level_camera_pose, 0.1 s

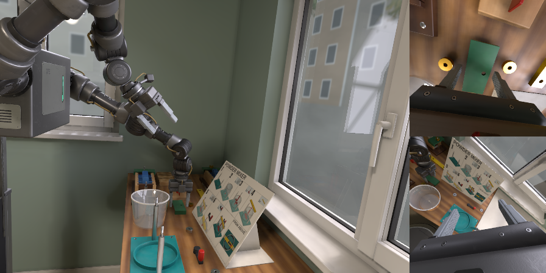R -127 118 868, 65 70 28, 74 -50 -46, 90. L -74 554 1251, 0 100 0, 97 0 25, 70. Base. Camera 580, 2 16 99, 100 -10 0
R468529467565570528574450454090 L482638563500600500597500525070 B500500500

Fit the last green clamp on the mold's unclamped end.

L482639563500600500597500525030
